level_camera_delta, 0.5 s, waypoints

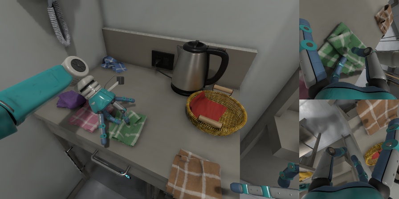R 248 295 78, 3 94 34, 11 -34 93, 18, tips 0 -15 123, 96 0 109, 0 16 123, -96 0 109. L -91 373 314, 62 75 -24, 70 -66 -26, 20, tips 0 17 123, 96 0 108, 0 -17 123, -96 0 109. Base. Head 13 41. Camera 533, 0 66 75, 100 0 0

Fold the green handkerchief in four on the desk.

R500500500500500500501i500500500m500500500r500500500 L487476506503507502501t500501500i500500500m500499500r499500500 B500500500 E501500
